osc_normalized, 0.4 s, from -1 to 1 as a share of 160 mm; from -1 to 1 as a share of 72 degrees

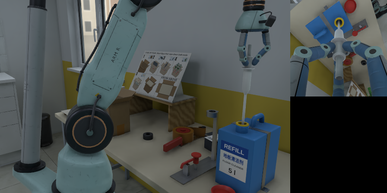R 398 -254 448, 0 0 -100, -30 95 0, 16, tips 0 -15 146, 15 8 146, -14 8 146. Base. Camera -386 -494 524, 74 63 -24, 65 -76 -1

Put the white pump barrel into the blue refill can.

[0.004, 0.006, -0.514, 0.000, 0.000, 0.000, 0.98, 0.000, 0.000, 0.000, 0.000, 0.000, 0.000, 0.000, 0.000, 0.000, 0.000, 0.000, 0.000]
